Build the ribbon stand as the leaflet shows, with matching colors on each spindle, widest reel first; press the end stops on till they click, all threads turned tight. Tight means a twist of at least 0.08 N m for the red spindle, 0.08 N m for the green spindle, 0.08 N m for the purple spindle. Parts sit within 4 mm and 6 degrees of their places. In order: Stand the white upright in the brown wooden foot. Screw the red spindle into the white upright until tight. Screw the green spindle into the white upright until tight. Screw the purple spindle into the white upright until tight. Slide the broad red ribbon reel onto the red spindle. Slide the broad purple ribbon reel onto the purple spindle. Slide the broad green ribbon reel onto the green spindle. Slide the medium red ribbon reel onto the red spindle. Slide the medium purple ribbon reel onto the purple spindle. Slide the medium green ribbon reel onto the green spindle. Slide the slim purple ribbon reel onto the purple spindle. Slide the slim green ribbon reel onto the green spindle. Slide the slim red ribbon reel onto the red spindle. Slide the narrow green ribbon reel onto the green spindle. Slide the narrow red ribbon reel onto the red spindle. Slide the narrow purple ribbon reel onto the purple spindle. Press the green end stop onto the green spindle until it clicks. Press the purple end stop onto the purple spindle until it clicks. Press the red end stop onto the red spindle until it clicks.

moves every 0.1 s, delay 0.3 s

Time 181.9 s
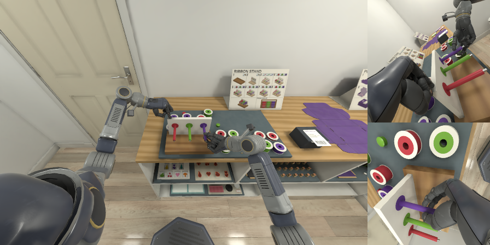C545 R527624350425518564524597501013t512532624i523558625m505560625r491541557l478542551e582624255 L479610370544590506411544491000t521456580i517450625m506456574r490460566l478461560e420609302 E514545

R499497499500501473500t502500501i500502501l500500504
R498497500500501475500m500500501r500500502l500500503e499479531
R498498500500501480500r500500502
R499499500500500485500r500500502l500500502
R499500500500500491500
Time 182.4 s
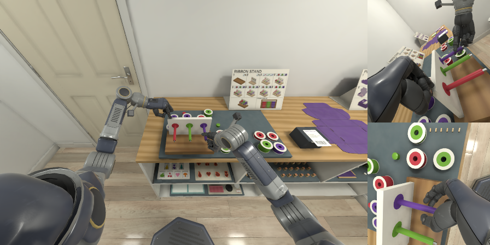C545 R527624349441549564565576502022t514528624i523566625m506564625r490540563l479539556e584616268 L479610370544590506411544491000t521456580i517449625m506456574r490460566l478461560e420609302 E514545

Rr500500501
hold
Rl501500501
Rt500505500i500496500m500495500
Rt500506500i500495500m500494500
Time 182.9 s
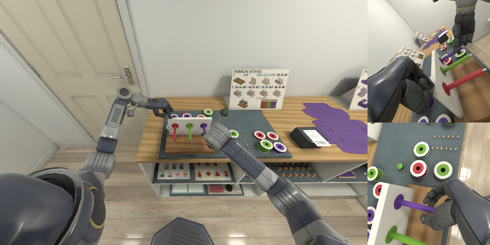C545 R527624349455561565581558502021t515529625i523565625m506564626r490540565l478539559e583610276 L479610370544590506411544491000t521456580i517449625m506456574r490460566l478461560e420609302 E514545

R500500501t500506500i500495500m500494500
Rt500506500i500495500m500494500
R500500502t500501500m500494500
Rt501512496i499494498m500494497r500501499l500500499
R500500502t503524489i498489495m499490493r500500497l500500497
R500500502t504533484i497485493m499486491
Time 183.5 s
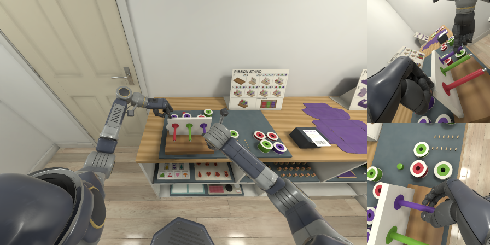C545 R527624349455561564581558502009t515534625i524560626m506558627r490540566l479539560e583610276 L479610370544590506411544491000t521456580i517449625m506456574r490460566l478461560e420609302 E514545

R500500502500500501500r500500497l501500497
R502500502500500507500i497484493m498485492r500500497
R503501501500500514500r500500497l501501498
R503502501500499521500t506531485i498484494m499486492r500500497l500500498e507515477 Li500502499
R503503501500499526500
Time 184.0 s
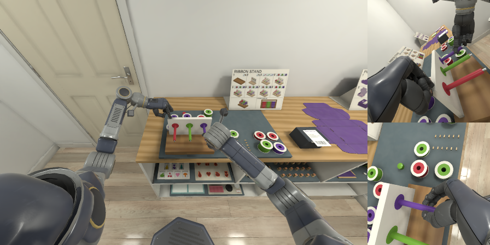C545 R527624350454561564581559501006t514537624i523559625m508556625r490540563l479539557e583610276 L479610370544590506411544491000t521456580i517449625m506456574r490460566l478461560e420609302 E514545

R503504501500500528500m503490494r500501497l500500498
R503504501500500529500
R502503501500499529500e494518468
R503503501500499528500r499501499l500501499
R504503501500500526500 Li501502499
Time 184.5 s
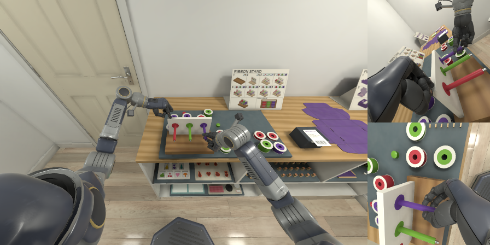C545 R527624350434539564552586501004t512536624i524557624m504554624r490540559l479539553e584619263 L479610370544590506411544491000t521456580i517449625m506456574r490460566l478461560e420609302 E514545

R504503500500500523500t508530485i497483493m500492496r500501499l500501499
R505502501501500514500
Rt509529486m500494497r500502499l500501499
Ri495482492m500495497 Li500503498
hold
